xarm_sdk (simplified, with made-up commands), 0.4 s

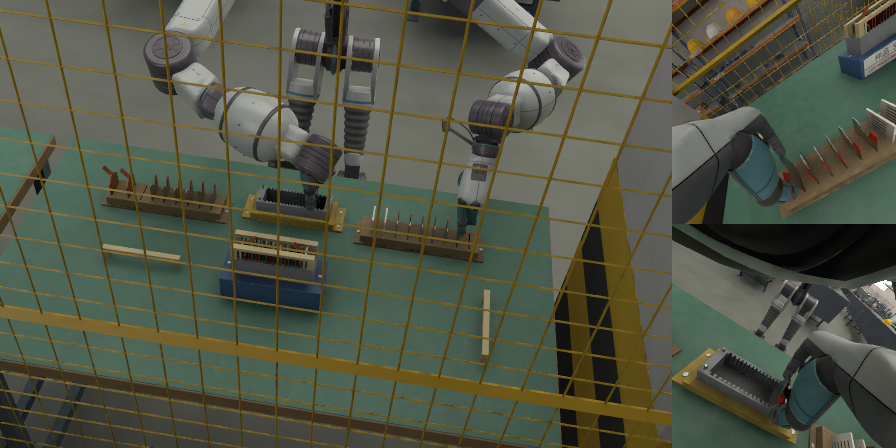R 598 40 85, -2 -1 -100, -100 2 2, 31, tips 21 22 153, 22 93 154, 8 55 80. L 635 405 97, 1 -1 -100, -100 2 -1, 30, tips 21 -23 153, 22 -90 155, 9 -56 79. Base. Camera 2002 209 1420, -70 -5 -71, -14 99 6
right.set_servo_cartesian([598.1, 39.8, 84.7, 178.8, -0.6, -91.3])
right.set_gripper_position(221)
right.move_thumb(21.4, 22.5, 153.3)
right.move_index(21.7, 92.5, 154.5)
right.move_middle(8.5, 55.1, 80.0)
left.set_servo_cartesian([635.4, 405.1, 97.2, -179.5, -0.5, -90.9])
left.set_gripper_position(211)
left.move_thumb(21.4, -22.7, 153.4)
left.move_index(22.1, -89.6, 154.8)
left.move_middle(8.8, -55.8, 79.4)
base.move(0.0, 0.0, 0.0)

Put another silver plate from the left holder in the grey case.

right.set_servo_cartesian([598.8, 28.2, 110.9, 178.8, -0.7, -100.0])
right.set_gripper_position(276)
right.move_thumb(21.4, 15.2, 153.3)
right.move_index(21.7, 99.5, 154.4)
right.move_middle(8.5, 54.1, 86.0)
left.set_servo_cartesian([634.1, 400.8, 146.3, -179.7, -0.5, -91.0])
left.set_gripper_position(103)
left.move_thumb(22.4, -30.3, 152.5)
left.move_index(23.0, -82.1, 153.8)
left.move_middle(8.8, -55.9, 79.4)
base.move(0.0, -0.1, 0.0)
